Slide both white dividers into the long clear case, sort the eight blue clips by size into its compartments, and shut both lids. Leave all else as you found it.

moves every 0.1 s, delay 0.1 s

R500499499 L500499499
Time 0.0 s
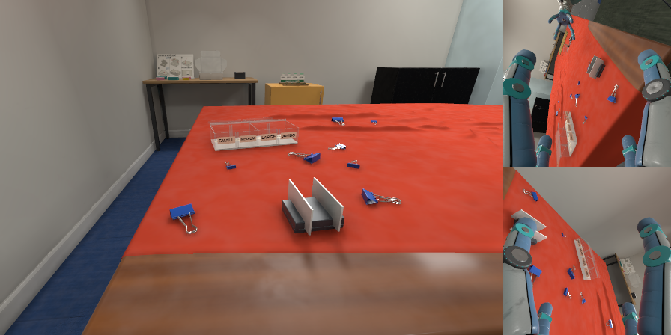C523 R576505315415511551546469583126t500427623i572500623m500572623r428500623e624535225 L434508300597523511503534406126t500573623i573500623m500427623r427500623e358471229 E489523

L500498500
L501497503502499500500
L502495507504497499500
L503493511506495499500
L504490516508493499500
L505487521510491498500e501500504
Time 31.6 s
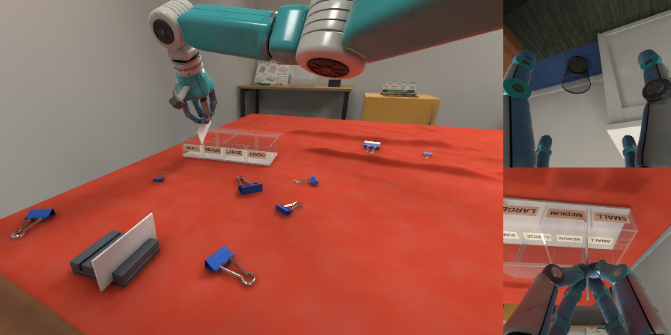C522 R472528402510588546444467576001t500493622i507500622m500508622r493500623e530489343 L381512250473593524503526403126t500573623i573500623m500427623r427500623e376476169 E457522

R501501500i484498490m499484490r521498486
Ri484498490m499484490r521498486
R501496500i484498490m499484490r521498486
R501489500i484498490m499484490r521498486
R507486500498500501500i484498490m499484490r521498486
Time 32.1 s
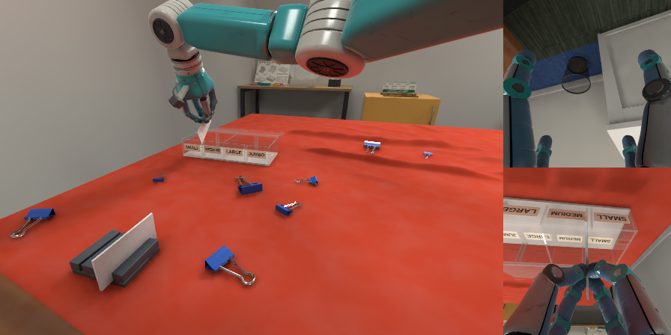C522 R472527402510588546445467576001t500493623i508500622m500508623r493500623e530488343 L381512250473593524503526403126t500573623i573500623m500427623r427500623e376476169 E457522

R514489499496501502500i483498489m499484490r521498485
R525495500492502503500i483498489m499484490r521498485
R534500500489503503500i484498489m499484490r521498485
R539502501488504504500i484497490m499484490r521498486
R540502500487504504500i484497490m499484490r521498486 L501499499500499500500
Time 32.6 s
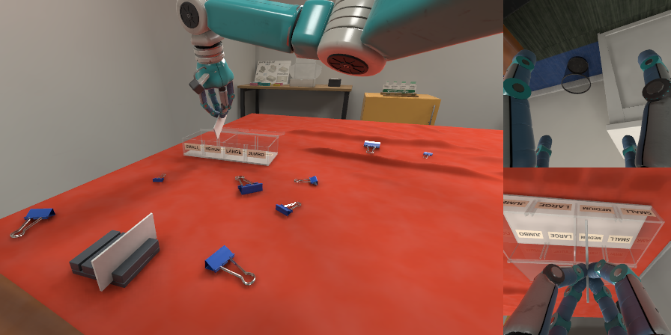C522 R484525402508594533449475582001t500493623i508500622m500508623r494500623e538488346 L381512250473593524503526403126t500573623i573500623m500427623r427500623e376476169 E457522

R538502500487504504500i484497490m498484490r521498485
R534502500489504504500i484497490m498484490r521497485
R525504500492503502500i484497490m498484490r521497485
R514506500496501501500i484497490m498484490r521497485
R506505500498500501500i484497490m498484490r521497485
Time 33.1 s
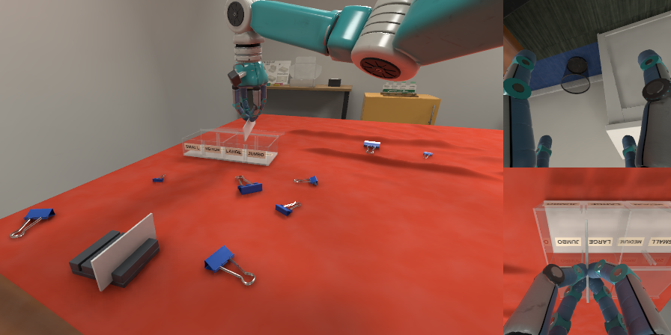C522 R501527402503599514456489589001t500493623i508500622m500508623r494500623e552489347 L381512250473593524504526403126t500573623i573500623m500427623r427500623e376476169 E457522

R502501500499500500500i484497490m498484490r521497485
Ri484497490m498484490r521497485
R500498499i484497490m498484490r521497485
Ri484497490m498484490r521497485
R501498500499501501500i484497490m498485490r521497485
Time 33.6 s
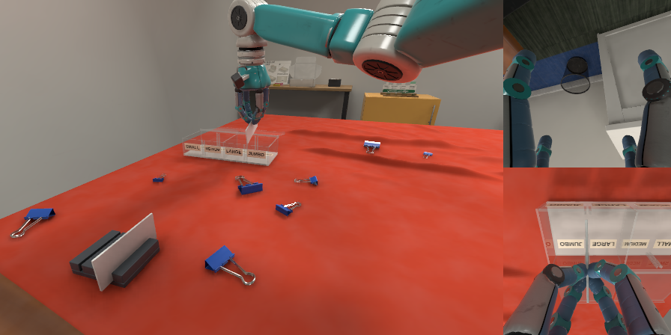C522 R502529402503599513456490589001t500493623i508500622m500508622r494500623e553490347 L381512250473593524504526403126t500573623i573500623m500427623r427500623e376476169 E457522

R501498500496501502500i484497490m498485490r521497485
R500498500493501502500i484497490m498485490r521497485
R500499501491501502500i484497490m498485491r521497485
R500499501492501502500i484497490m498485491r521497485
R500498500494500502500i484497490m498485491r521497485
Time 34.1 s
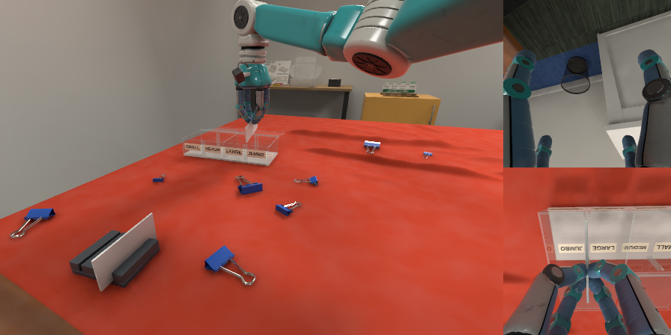C522 R502529402500600501458499591001t500493623i508500622m500508622r494500623e549488347 L381512250473593524504526403126t500573623i573500623m500427623r427500623e376476169 E457522

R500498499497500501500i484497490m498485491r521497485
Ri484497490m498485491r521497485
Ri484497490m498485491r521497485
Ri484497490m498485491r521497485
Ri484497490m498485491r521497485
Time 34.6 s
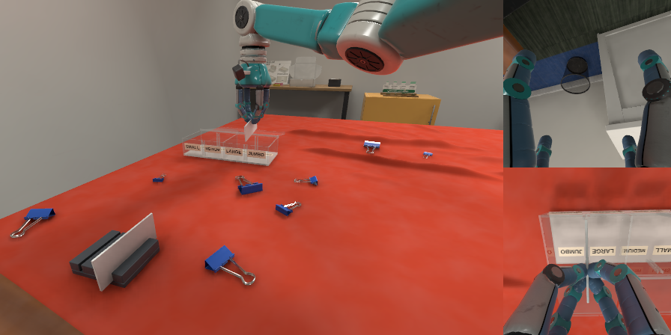C522 R501529402499600497458502591001t500493623i508500622m500508622r494500623e546487347 L381512250473593524504526403126t500573623i573500623m500427623r427500623e376476169 E457522

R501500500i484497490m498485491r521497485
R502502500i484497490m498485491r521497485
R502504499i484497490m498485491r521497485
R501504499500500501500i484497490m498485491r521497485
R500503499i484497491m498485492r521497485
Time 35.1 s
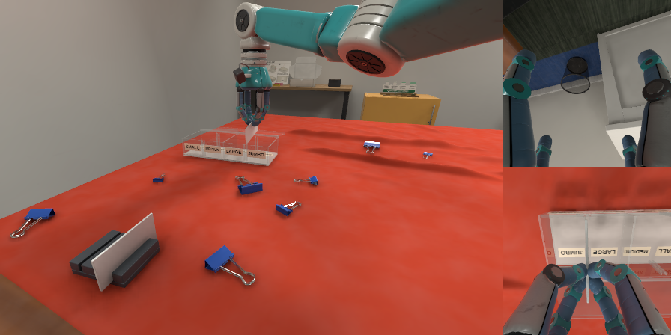C522 R502530402499600497458502591001t500493623i508500622m500508622r494500623e547487347 L381512250473593524504526403126t500573623i573500623m500427623r427500623e376476169 E457522

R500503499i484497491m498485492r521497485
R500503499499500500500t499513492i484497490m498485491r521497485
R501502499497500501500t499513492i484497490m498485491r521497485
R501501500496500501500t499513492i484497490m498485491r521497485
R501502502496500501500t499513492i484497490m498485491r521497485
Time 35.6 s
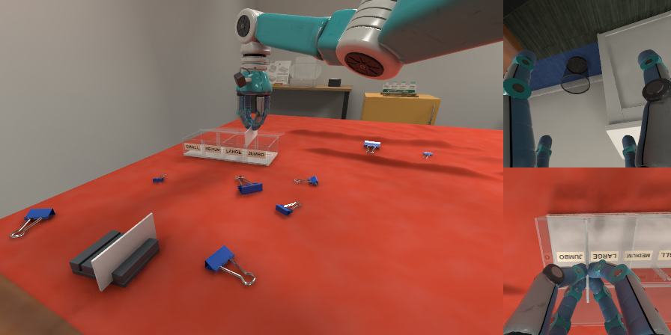C522 R502533402497600494458504591001t500493623i508500622m500508623r494500623e546488347 L381512250473593524504526403126t500573623i573500623m500427623r427500623e376476169 E457522

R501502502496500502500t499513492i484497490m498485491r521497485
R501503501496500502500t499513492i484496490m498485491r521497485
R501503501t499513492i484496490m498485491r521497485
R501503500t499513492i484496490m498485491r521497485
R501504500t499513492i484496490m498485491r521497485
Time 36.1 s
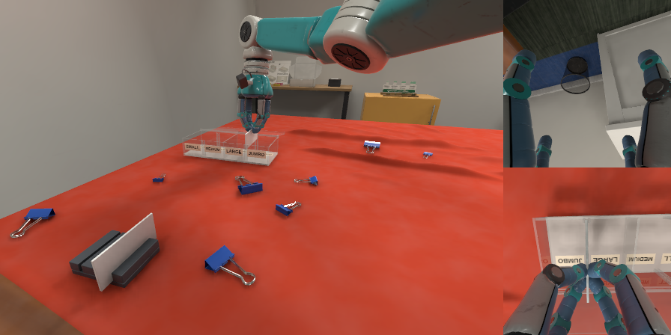C522 R502535403495599488458509590001t500493623i508500622m500508623r494500623e541486347 L381512250473593524504526403126t500573623i573500623m500427623r427500623e376476169 E457522

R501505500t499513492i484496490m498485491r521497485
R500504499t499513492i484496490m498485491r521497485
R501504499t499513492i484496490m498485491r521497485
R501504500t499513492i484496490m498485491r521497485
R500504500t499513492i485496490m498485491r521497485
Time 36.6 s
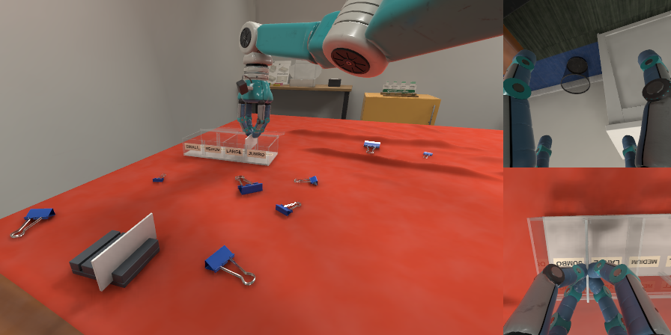C522 R502538403495599488458509590001t500493623i508500622m500508623r494500623e541487346 L381512250473593524504526403126t500573623i573500623m500427623r427500623e376476169 E457522

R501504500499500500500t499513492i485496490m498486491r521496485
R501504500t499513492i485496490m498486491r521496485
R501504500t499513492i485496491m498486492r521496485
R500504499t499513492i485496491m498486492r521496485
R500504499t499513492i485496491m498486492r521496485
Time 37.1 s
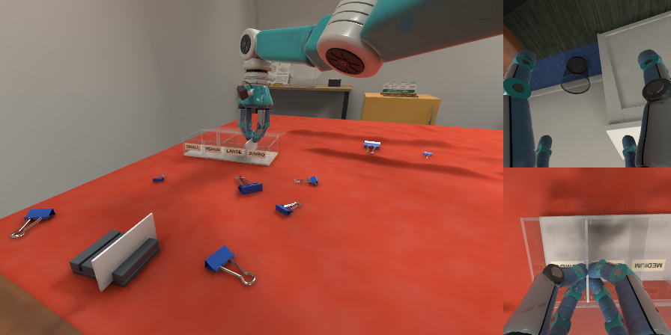C522 R502541403495599487457510590001t500493623i508500622m500508623r494500623e539487346 L381512250473593524504526403126t500573623i573500623m500427623r427500623e376476169 E457522

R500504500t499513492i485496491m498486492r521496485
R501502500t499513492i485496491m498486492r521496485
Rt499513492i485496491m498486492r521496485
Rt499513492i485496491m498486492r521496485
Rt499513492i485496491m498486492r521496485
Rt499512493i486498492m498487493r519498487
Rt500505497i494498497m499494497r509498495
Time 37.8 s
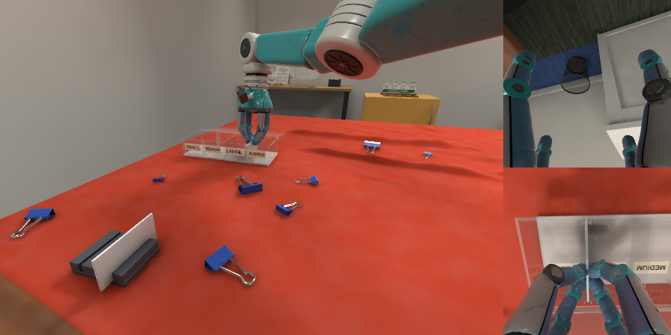C522 R502543403495599487457510590001t500493623i508500622m500508623r494500623e538488346 L381512250473593524504526403126t500573623i573500623m500427623r427500623e376476169 E457522

Rt500499500i501500500m500501500r499500500
Rt500498500i502500500m500502500r498500500
Rt500497500i503500500m500503500r497500500
Rt500497500i504500500m500504500r497500500
Rt500490500i510500500m500510500r489500499
